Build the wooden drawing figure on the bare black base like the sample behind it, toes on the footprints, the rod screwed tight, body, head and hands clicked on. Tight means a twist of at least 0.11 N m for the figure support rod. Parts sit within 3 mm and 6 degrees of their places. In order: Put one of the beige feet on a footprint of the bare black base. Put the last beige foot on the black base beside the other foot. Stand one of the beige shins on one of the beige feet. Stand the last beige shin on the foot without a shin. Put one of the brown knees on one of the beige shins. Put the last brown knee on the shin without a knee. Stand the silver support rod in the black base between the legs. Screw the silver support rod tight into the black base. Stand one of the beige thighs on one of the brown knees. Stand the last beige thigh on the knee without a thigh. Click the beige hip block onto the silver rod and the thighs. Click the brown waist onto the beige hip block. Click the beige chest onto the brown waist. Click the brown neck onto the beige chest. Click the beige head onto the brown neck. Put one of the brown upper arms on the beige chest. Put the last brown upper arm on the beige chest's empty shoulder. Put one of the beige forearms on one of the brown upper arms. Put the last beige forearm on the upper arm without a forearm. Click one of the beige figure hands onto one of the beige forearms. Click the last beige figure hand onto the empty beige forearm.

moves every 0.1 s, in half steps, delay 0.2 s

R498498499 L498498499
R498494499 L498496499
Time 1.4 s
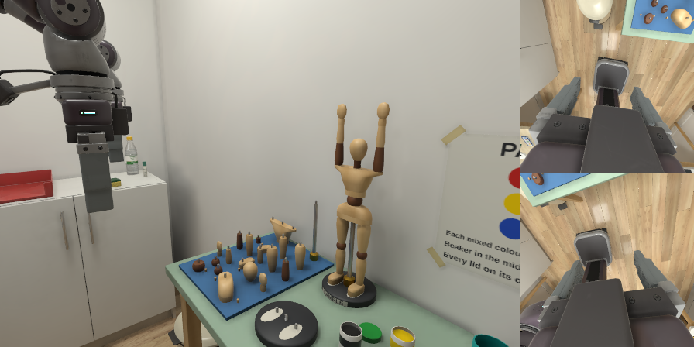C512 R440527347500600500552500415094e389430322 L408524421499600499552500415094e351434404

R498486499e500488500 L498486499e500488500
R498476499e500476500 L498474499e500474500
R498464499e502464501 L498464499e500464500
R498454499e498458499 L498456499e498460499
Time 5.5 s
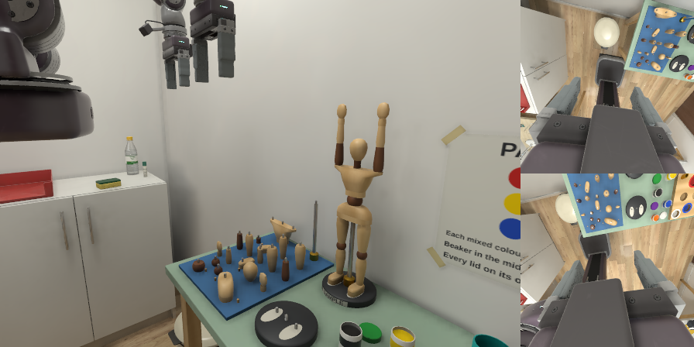C512 R477481404499600500560500420094e427384374 L438478475499600499560500420094e382387451

B511503503
hold
hold
hold
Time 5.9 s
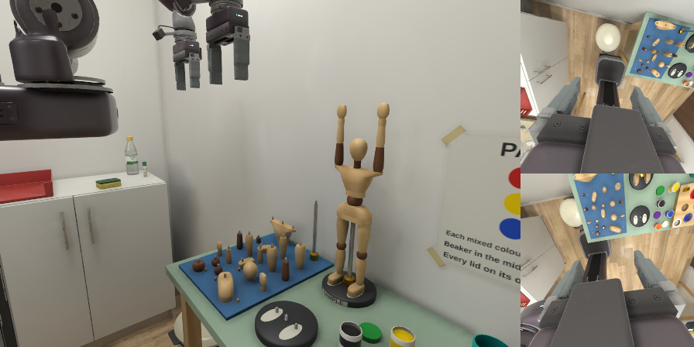C512 R480480410500600500561500421094e431384379 L441478481499600499561500421094e385387457

hold
hold
hold
hold
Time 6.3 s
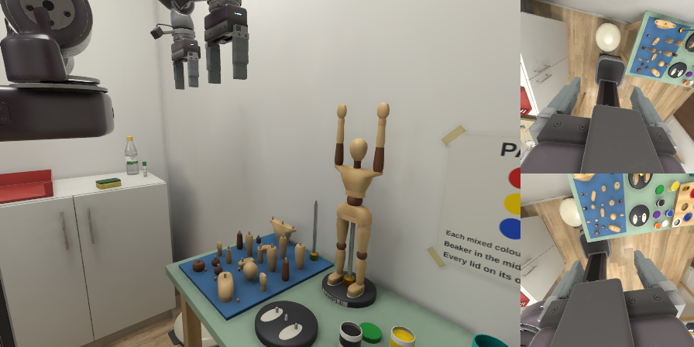C512 R480481410500600500561500421094e432384380 L441478480499600499561500420094e385388457

hold
R498522499500500500460
R503550503500502500460
R505578509500502500460
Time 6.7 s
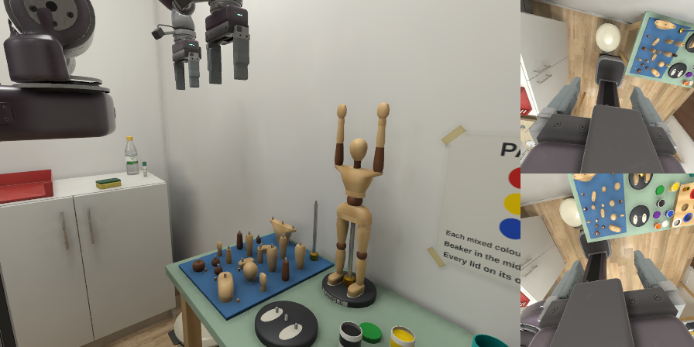C512 R480484410499600500561500420081e433384380 L441477480499600499561500420094e385388457

R509596510501502498469
R509608510
R507610509501502498500
R505608509
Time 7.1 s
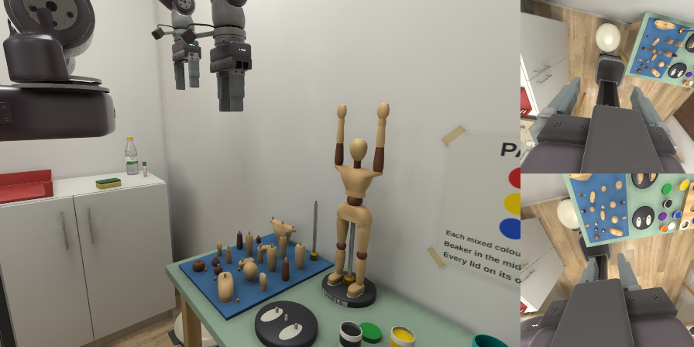C512 R482502412499600500560500420034e445391389 L441478480499600499561500420094e385388457

R505608509501502498500
R507608509
R507610509503502499500
R507610509503504499500
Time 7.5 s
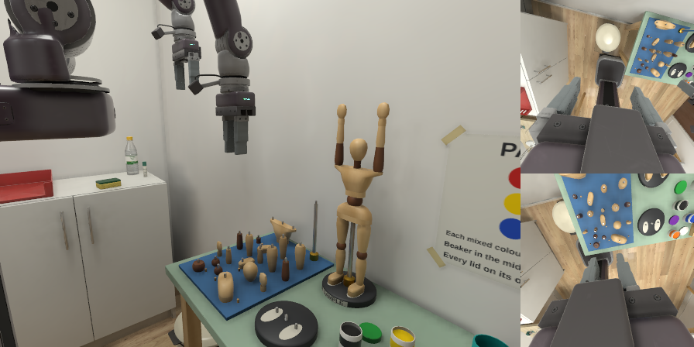C512 R484528415499600499558500419034e460405399 L441478480499600499561500420094e385387457

R507608509
R507608509501502498500
R507608509501502498500
R507610509501502498500
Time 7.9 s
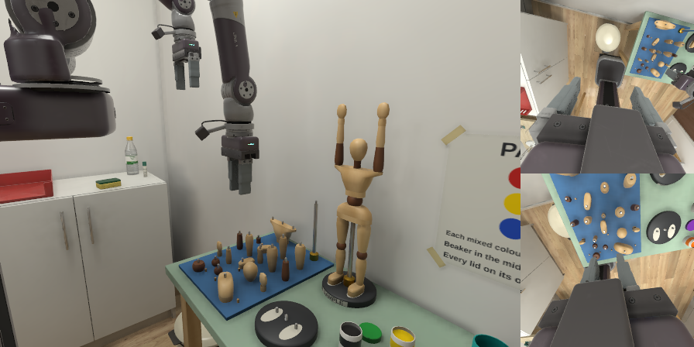C512 R486549416499600500557500418034e472424407 L441478480499600499561500420094e385387457

R507610509501502498500
R509606510501502498500
R509602510501502498500
R508578512
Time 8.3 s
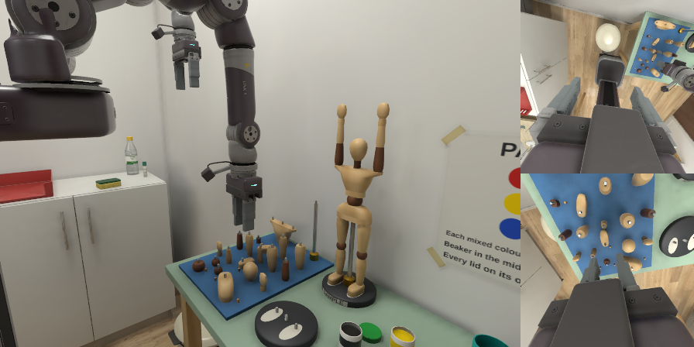C512 R488573419499600499555500417034e478447412 L441478480499600499561500420094e385387457

R506550511
R503524508
R500510504
hold
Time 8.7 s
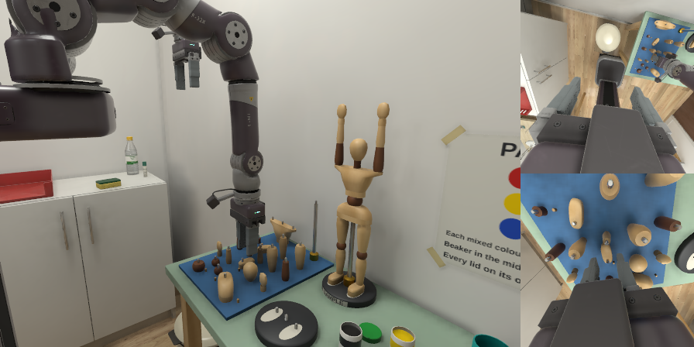C512 R489585421500600500555500416034e479460414 L441478480499600499561500420094e385387457

hold
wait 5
R496496498
hold
R498498499
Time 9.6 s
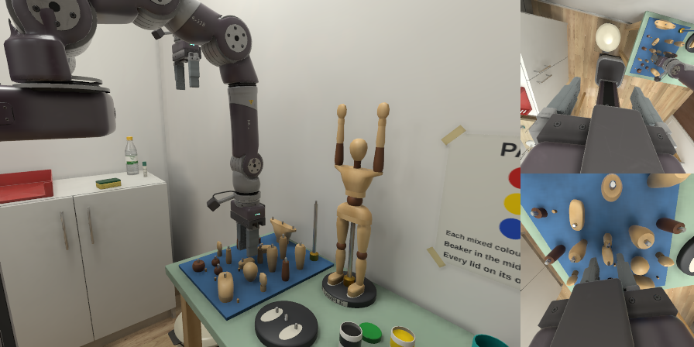C512 R489586421500600500555500416034e479460414 L441478480499600499561500420094e385387457

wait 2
R501518498
R503538499
R502542501
R502534501501500498466
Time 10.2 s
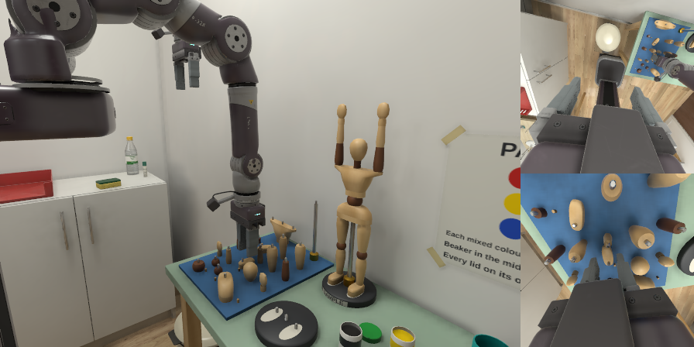C512 R489588421500600500555500416034e479464414 L441478480499600499561500420094e385387457

R500518500
R498504499
hold
R496496498
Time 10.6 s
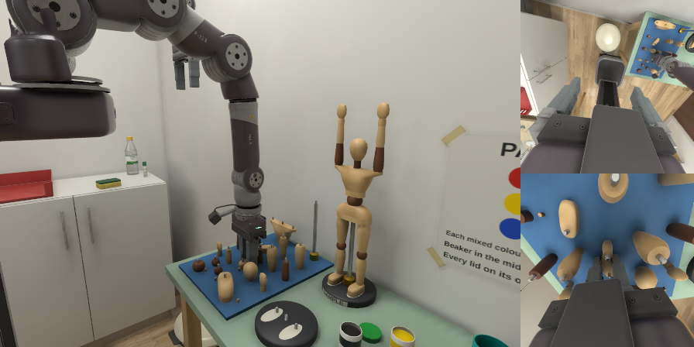C512 R490594421500600500555500416021e479469414 L441478480499600499561500420094e385387457

R496476498
R500450496500506500500
R507436477500536500500
R512438455500566500500
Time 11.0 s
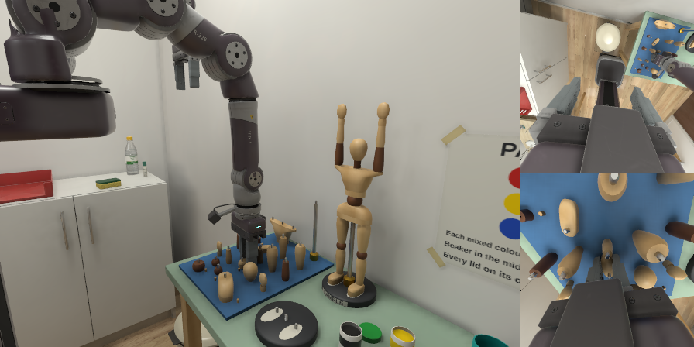C512 R490591421501600500554500416021e479464413 L441478480499600499561500420094e385387457

R514448445500578500500
R516460444499578502500
R516474446499576502500
R515486448500576500500
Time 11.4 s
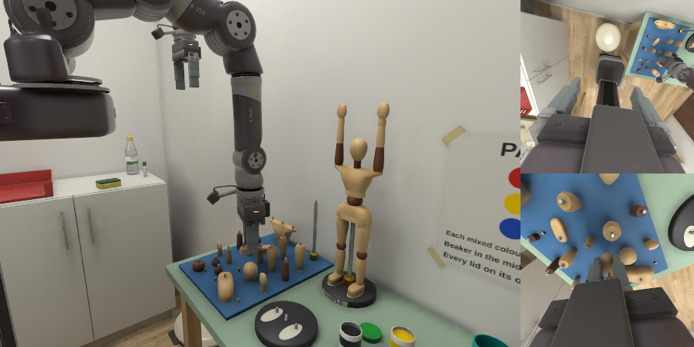C512 R493579412501600501512500401021e483453405 L441478480499600499561500420094e385387457

R513496447500576500500
R511500446500574500500
R511502446500574500500
R510504448498574499500
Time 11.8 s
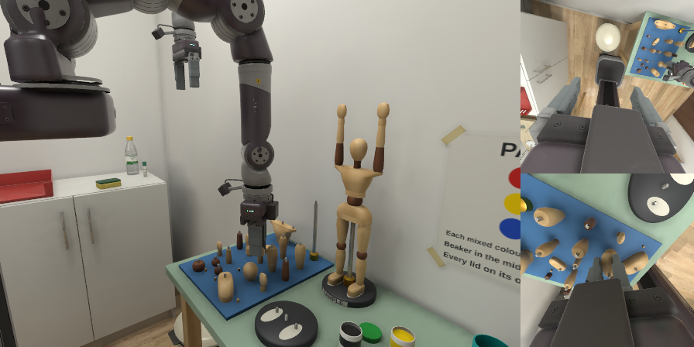C512 R497577400500600501451500413021e487451395 L441478480499600499561500420094e385387457

R510506448498574499500
R511508446500574500500
R513508447500574500500
R510506448498574499500
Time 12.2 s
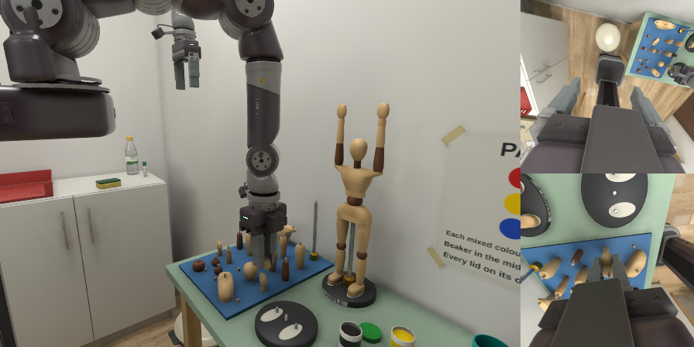C512 R501579389500600501412500452021e491452386 L441478480499600499561500420094e385387457

R510506448498574499500
R512506449498574499500
R512506449500574500500
R512506451500572500500
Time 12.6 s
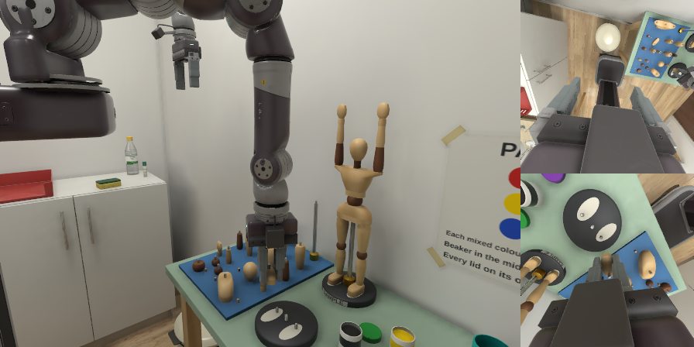C512 R504580379500600501400500499021e495454376 L441478480499600499561500420094e385387457

R510506461499558497500
R505504472498542499500
R505500478498534499500
R505500478500532500500
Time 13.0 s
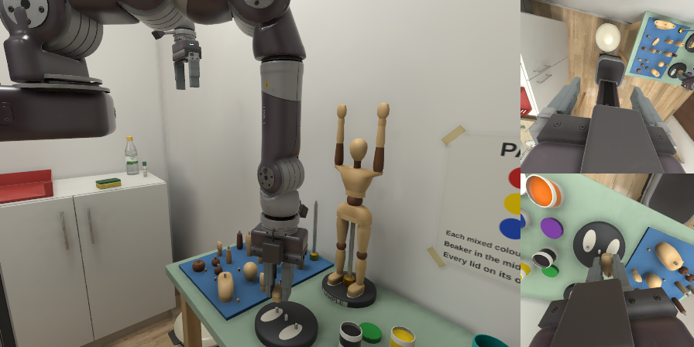C512 R507582370500600501411500545021e497456369 L441478480499600499561500420094e385387457

R507504473500542500500
R511506463500554500500
R509514467499546502500 Le500502500
R508524481499526502500
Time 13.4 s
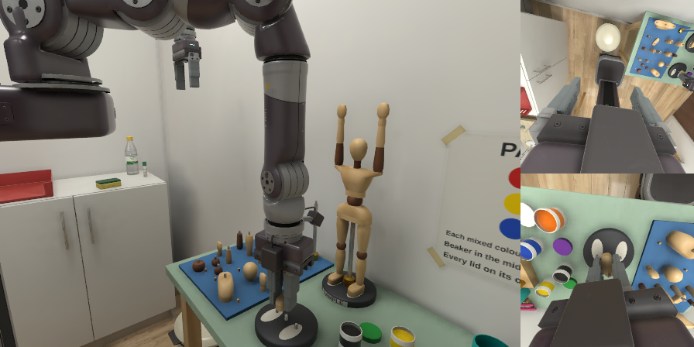C512 R509583364501600501428500569021e498457363 L441478480499600499561500420094e386387457

R500522496
R502506501
R500502500498500504500
hold
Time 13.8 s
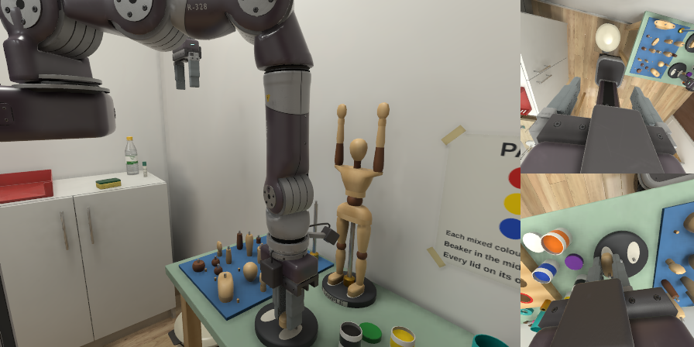C512 R510587360502600501441500581021e497461361 L441478480499600499561500420094e385388457

hold
hold
hold
R499500502
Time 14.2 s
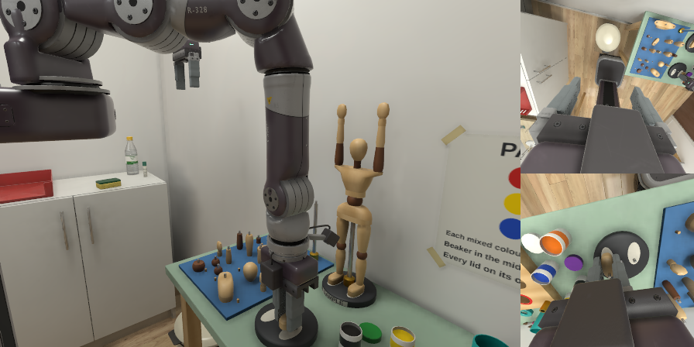C512 R510587360502600501441500581021e497462361 L441478480499600499561500420094e385388457

R501504503498500506500
R501508503496500509500e502516512
R502512501e502518512
R501514498
